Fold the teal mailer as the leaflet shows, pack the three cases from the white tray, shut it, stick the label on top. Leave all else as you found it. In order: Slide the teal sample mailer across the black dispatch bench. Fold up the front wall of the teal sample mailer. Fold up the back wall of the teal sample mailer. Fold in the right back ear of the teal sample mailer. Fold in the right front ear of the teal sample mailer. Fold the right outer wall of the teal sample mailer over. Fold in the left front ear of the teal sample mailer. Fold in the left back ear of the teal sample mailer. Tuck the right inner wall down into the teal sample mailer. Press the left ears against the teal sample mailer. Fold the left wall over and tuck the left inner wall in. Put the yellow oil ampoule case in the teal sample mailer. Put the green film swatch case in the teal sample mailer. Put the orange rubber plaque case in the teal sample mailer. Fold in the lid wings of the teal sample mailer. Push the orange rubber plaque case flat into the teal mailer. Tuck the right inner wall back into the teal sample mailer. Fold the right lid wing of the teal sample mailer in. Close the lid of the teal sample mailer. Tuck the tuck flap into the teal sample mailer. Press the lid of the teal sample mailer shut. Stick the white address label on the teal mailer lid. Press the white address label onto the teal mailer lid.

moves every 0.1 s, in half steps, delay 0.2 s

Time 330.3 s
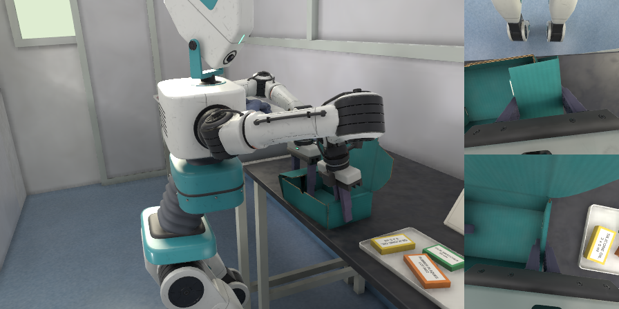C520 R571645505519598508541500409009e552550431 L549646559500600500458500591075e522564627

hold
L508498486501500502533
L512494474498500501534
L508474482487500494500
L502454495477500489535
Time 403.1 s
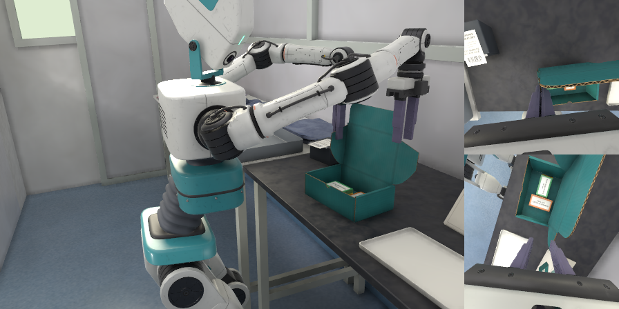C520 R612590516496600498583505555044e560539468 L580604571497600499547500412002e521535615

R517504506
hold
hold
hold
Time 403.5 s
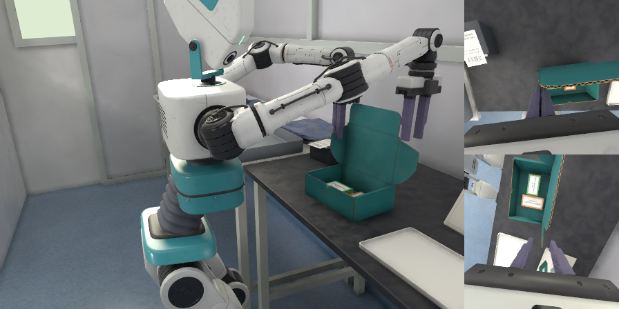C520 R619591519494600497588507548044e560542483 L580604571497600499547500411002e521535615

hold
R497528499
R494554496
R495564493
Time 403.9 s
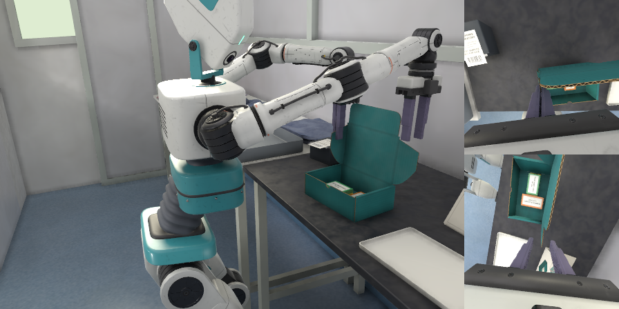C520 R619591519494600497588506548044e560542483 L580604571497600499547500412002e521535615

R497554497
R497532499
R500510500
hold
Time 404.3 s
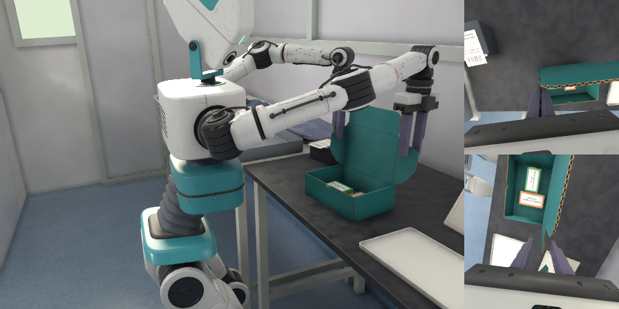C520 R618603518495600497587506548044e563546475 L580604571497600499547500412002e521535615

R500500500500500500460
R500500500500500500460
R502500499500500500460
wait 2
R500500500500500500471
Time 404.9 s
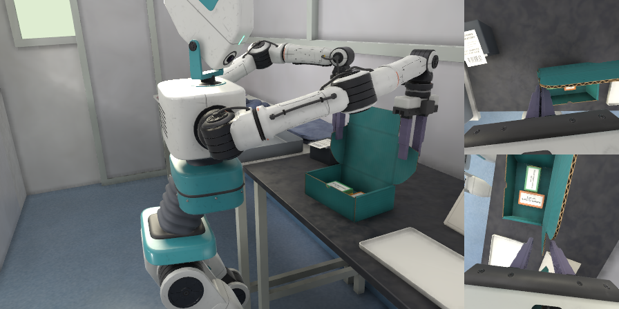C520 R618604518495600497588506548044e563547474 L580604571497600499547500412002e521535615

hold
R501500502502500499500
hold
hold
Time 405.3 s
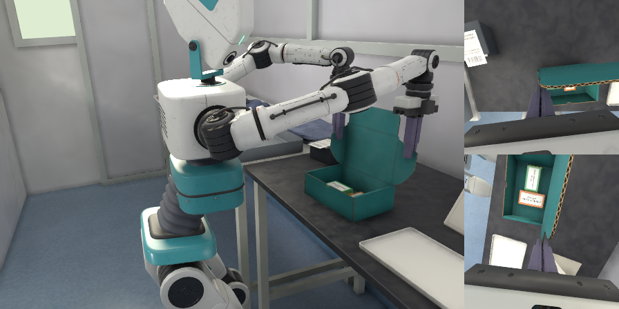C520 R618604518494600497588507548003e563547474 L580604570498600499547500412002e521535615

hold
hold
R496500501503516497500 L499502498
R491500499502530495500 L497502499499498503500
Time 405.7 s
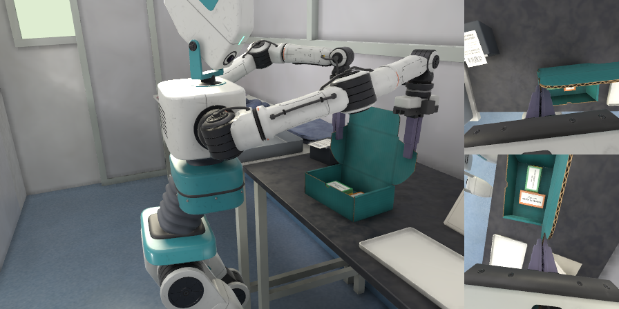C520 R617604518494600496588507548002e563547475 L580604570498600499547500411002e521535615

R487500499502536495500 L497502497
R487500499502538495500e495484463
R487500499502536495500 L497502497498498505500
R487500500502536495500
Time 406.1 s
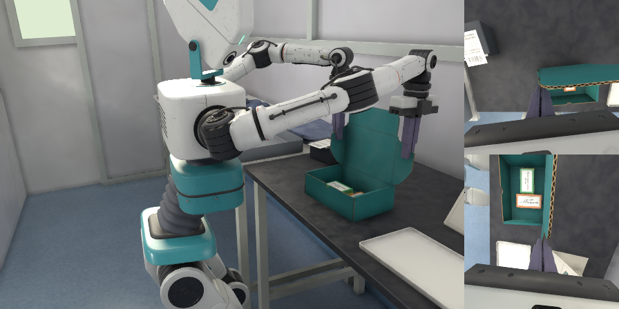C520 R615604517494600497595506531002e563546471 L580604570499600500547500412002e520534615

R487502500504536492500 L495502498497500503500
R486502503505536492500 L495502498497500503500
R486502503505538492500 L494502496499500503500
R486502503506538493500 L495502498
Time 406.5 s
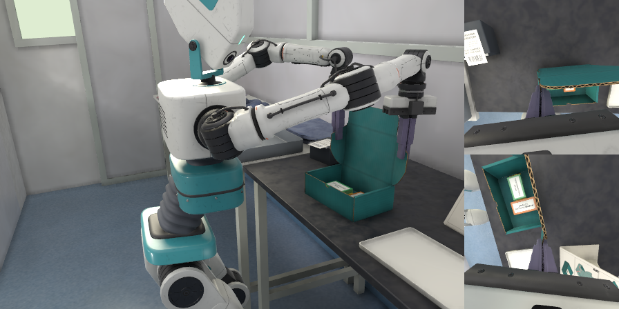C520 R612604516495600497600505507002e562543465 L580604570500600500548500412002e520534616

R487502505506536493500 L495502498497500503500
R489504506506536493500 L495502498499500503500
R488504507506536493500 L495502498499500503500
R488504507505538492500 L497502497499500503500
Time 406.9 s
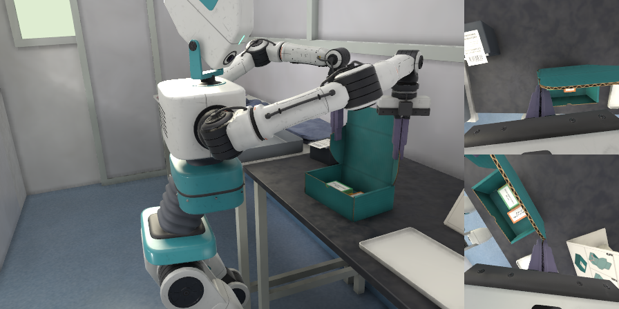C520 R608604516498600498597501475002e561541461 L579604570503600501548500412002e519533616

R488504509507536491500 L497502497499500503500
R490504508507536491500 L494504496498500501500
R488506509509536490500 L492504496500500500500
R488506509511536490500 L492504495499500498500
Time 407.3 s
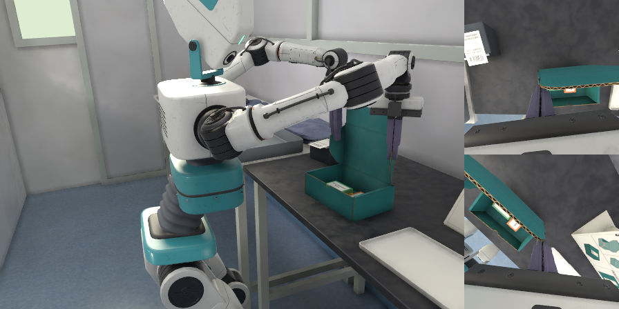C520 R605604517500600499588499452002e559540457 L579605570505600503548500412002e519532617

R488506509511536490500 L492506495499500498500
R490506508510536488500e488488473 L492506495499500498500e494490500
R488508509512534487500e486488469 L492506495501500497500e494488500
R488510509513534484500e484492463 L490508495502500495500
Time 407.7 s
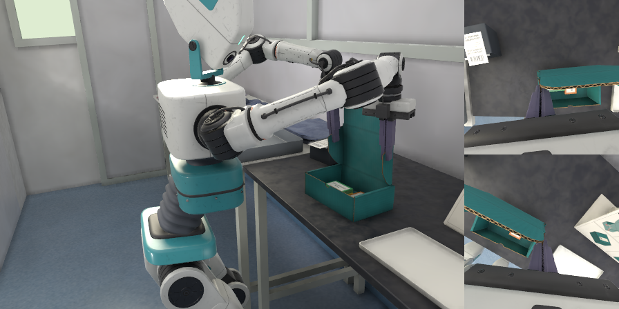C520 R601605518506600502569498428002e558539453 L577605569511599505548500412002e517530618

R488512507515532484500 L487510494504500492500
R489514504517530481500 L486512492505500490500
R487518500517520477500 L484518491507500485500
R485524495517510470500 L481522490509500479500
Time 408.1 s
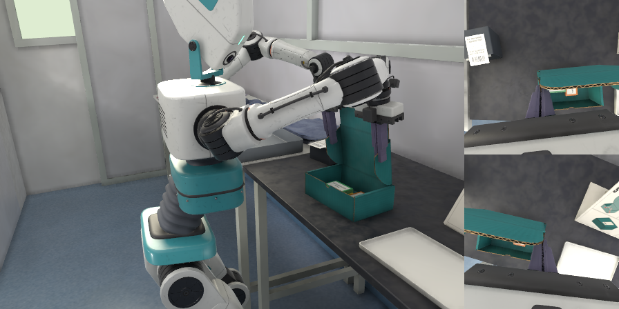C520 R598606519515599507548499412002e555536447 L575607568520598510548499412002e515526618

R483526489517504466500 L477526489512500474500
R483526489516500469500 L479526489511500477500
R492518495509500479500 L486518492504500488500
R497508499 L492508496498500501500
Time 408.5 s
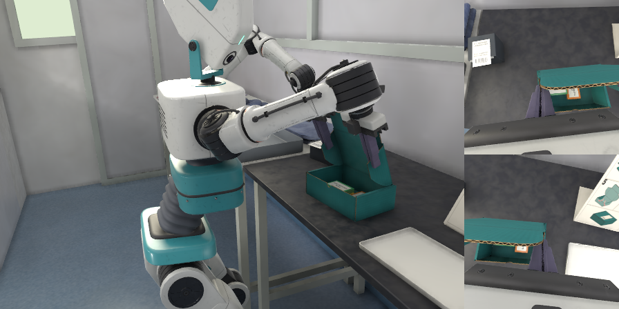C520 R594610519536592517539502408002e550538435 L571610566539590519548498412002e512520614

hold
hold
R499510496504500492500 L492510496499500498500
R494514496506500487516 L490514495502500493500
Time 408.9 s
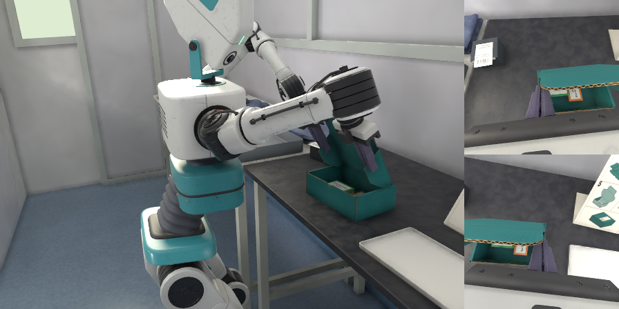C520 R592612518543588521539503408002e549539431 L570612565546586523548498412002e512518610

R497510497505500490500e497502491 L492512496500500496500e501494487
hold
R500502500
R495500498498498501500
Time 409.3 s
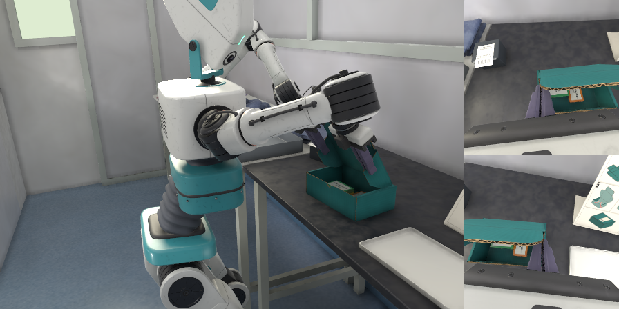C520 R591613517548584524539503408004e548540429 L569613565551583525548498412002e512517607

R476494486494496507500
R454488472491496512500
R441484466488496515500
R448486462489494517500
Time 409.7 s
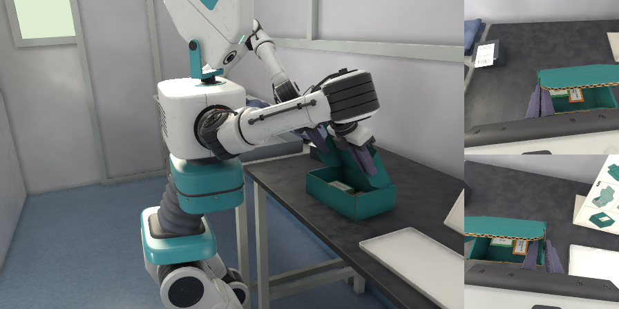C520 R589613516547585523541502409018e547540428 L569613565551583525548497412002e512517607

R488490443489496517500
R533494426490498519510e474516463 L497506499
R558494444493496522500e491508488 L494512496500500496500
R570488476496492523526 L492520495504500488500
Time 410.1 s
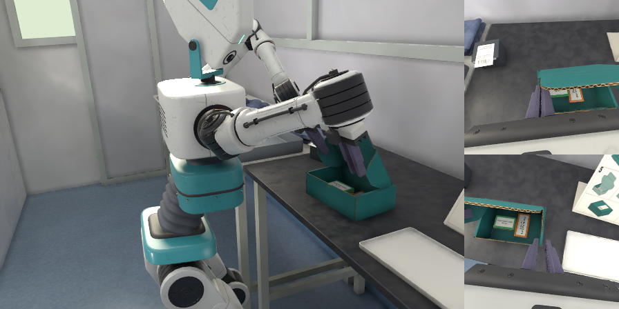C520 R580610507537591518543500410018e541540421 L569613565551583525548497412002e512517607

R581484506496488523500 L488528496510502481500
R588482525498486522516 L488532496511502479500
R588480531499486522500 L487540494514504480500
R580480532499486520514 L487544494516506486500e535536438
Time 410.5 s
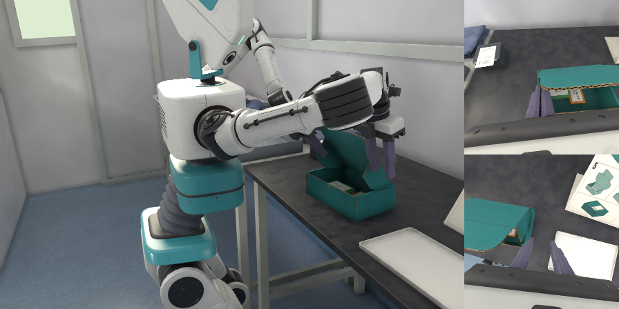C520 R592608499522596516547504412044e544541424 L567615564557577528548497412002e514517600

R537490548496486512500 L490536495509506495500
R486502567492488503515 L494524496
R459506575489488500500
R456506578489488500514e509480560
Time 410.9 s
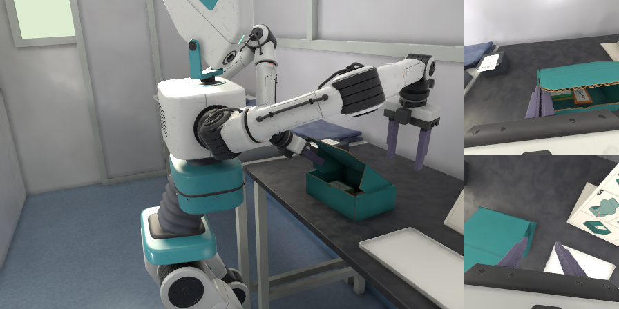C520 R609604508502599516557512418074e556540444 L565622563572559535544500410002e519522585

R454508579489488500500e507480566
R454508579489486500514
R454508577489486500500
R455510576490488502503
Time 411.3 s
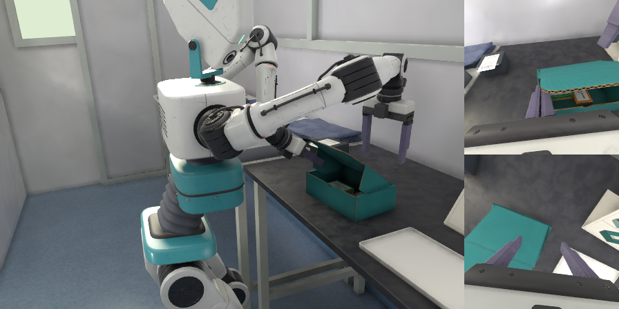C520 R601605523501600509563506423103e558536457 L565622563572559535544500410002e520522585

R460520553494490500500
R468530524498494501500 L499512496497502510516
R482524504
hold
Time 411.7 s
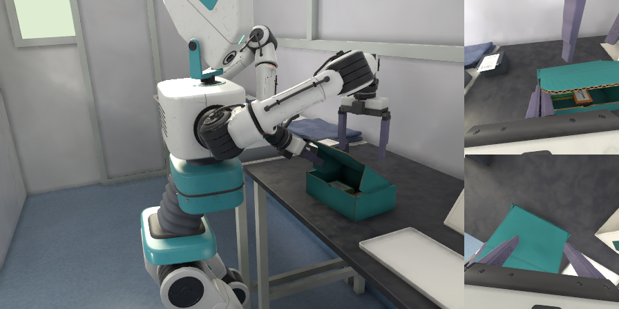C520 R591607540500600501570500429120e559536472 L565622563572559535544500410002e520522585

R500504500500500500500 L499512496495500508500
hold
hold
hold
